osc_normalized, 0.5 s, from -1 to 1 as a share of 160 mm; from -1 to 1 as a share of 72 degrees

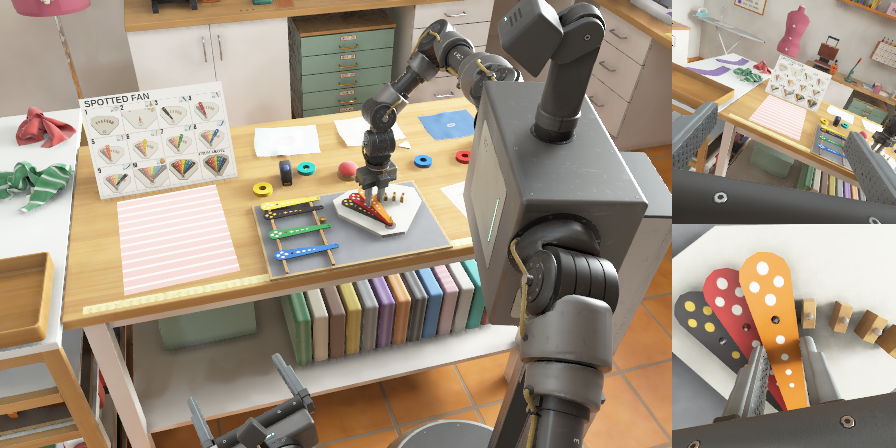R 296 -558 50, 2 -4 -100, -87 -49 0, 28. L 509 377 474, 52 -85 -9, -85 -52 9, 110. Camera 372 832 1152, 2 -76 -65, -100 -3 1

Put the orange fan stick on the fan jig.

[0.000, 0.000, -0.013, 0.000, 0.000, 0.000, 0.22, 0.000, 0.000, 0.000, 0.000, 0.000, 0.000, -1.00]
